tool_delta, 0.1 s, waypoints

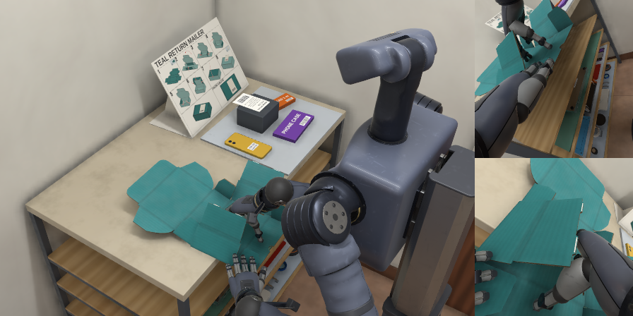R 19 1141 1057, 2 100 -1, -83 2 56, 96, tips 16 -13 123, 24 106 124, 6 101 126, -10 40 66, -21 39 60. L 36 1192 866, -3 96 28, 7 29 -96, 29, tips 55 -104 74, 27 -144 96, 4 -152 103, -19 -151 89, -40 -122 85. Base. Camera 1980, 0 64 77, 100 0 0

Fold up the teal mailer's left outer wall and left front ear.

R501497516507501498500t500500500i500501500m503500502r500500500l500500500 L508504499497501501501t501500500i500499499m501498496r504506509l499499499 B500500499
